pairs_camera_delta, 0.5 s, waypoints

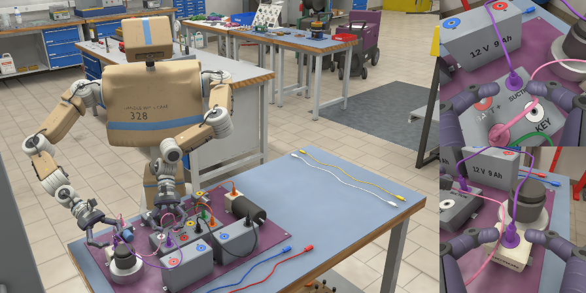R -341 308 1290, 76 58 -30, -57 35 -75, 29, tips 0 -24 129, 0 21 130. L -170 282 1319, 10 87 -48, -99 8 -6, 30, tips 0 24 130, 0 -23 130. Base. Camera 906, -4 -90 -44

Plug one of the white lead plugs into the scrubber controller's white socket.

R: position x=-27 y=-40 z=+0 rotation rx=+7.8 ry=-7.0 rz=+8.8 grip=-2 thumb thumb_x=+0 thumb_y=+2 thumb_z=+0 index index_x=+0 index_y=+0 index_z=+0 | L: position x=+0 y=-106 z=+10 rotation rx=+24.6 ry=-9.3 rz=+6.3 grip=-4 thumb thumb_x=+0 thumb_y=-2 thumb_z=+0 index index_x=+0 index_y=+1 index_z=+1 | base forward=+0 left=+0 turn_left=+0.0
